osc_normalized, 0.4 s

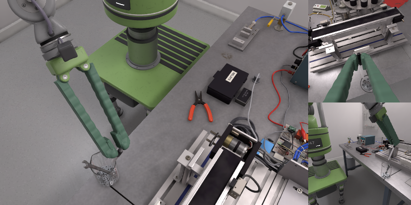R 707 463 1025, 15 62 -77, 98 -20 2, 8. Camera 870 689 1534, -48 -36 -80, -60 80 1

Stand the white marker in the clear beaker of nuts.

[0.041, -0.014, 0.009, 0.010, 0.020, -0.015, 1.00]
